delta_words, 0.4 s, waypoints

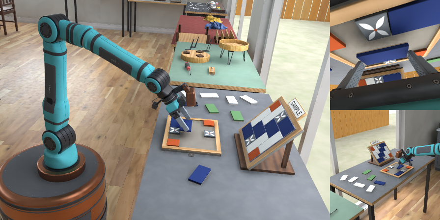R 131 648 1223, 60 79 -8, 13 1 99, 99. Camera 710, 2 44 90, 100 -6 0

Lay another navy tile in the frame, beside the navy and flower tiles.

R right 6 down 14 away 24 ccw 2 close 9
